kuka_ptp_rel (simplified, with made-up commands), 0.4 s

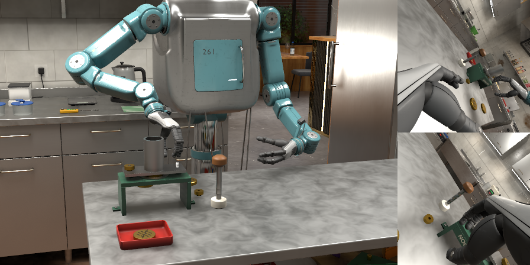R joints -9 59 -30 124 -3 -42 49, 373 -282 126, 27 -6 -96, 93 28 24, 51, tips 15 14 124, 21 79 126, 4 80 125. L joints 3 8 -4 63 100 -77 -6, 326 69 97, -37 -92 13, -87 39 31, 96, tips 15 12 123, 21 -106 124, 4 -106 125. Torso joints 514. Base. Camera 1804 -780 556, -90 37 -23, 38 92 1

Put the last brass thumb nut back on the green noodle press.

R: PTP_REL {A1 34.36, A2 -6.77, A3 -27.31, A4 -22.55, A5 41.41, A6 6.51, A7 -38.99}
R: GRIP(50.9)
L: PTP_REL {A1 -0.06, A2 0.00, A3 0.01, A4 0.08, A5 0.00, A6 0.01, A7 0.01}
